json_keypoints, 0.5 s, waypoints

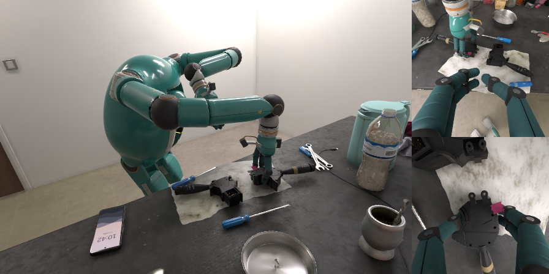R 546 -306 36, -10 -4 -99, -33 94 -1, 49, tips 0 -33 145, 12 30 147, -12 35 147. L 384 -219 175, 50 -50 -71, -70 -71 1, 3, tips 0 10 146, 12 -10 146, -12 -9 147. Camera 582 -973 493, -28 86 -42, 96 28 -8
{"right": {"points": [557.1, -300.8, 155.8, 556.8, -338.6, 36.8, 534.4, -273.8, 36.1], "thumb": [0.0, -32.9, 145.0], "index": [11.5, 30.3, 146.7], "middle": [-11.5, 35.1, 146.8]}, "left": {"points": [324.3, -159.0, 259.8, 376.4, -226.8, 174.8, 392.3, -210.6, 174.6], "thumb": [0.0, 10.5, 145.9], "index": [11.5, -9.5, 146.3], "middle": [-11.5, -8.9, 146.7]}}

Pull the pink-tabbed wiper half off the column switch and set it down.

{"right": {"points": [556.8, -300.9, 143.5, 554.3, -331.5, 24.5, 536.7, -280.9, 23.9], "thumb": [0.0, -5.5, 136.2], "index": [11.5, 11.7, 142.0], "middle": [-11.5, 9.3, 140.5]}, "left": {"points": [324.3, -159.2, 259.5, 376.4, -227.0, 174.5, 392.4, -210.7, 174.4], "index": [11.5, -9.6, 146.2], "middle": [-11.5, -9.5, 147.2]}}
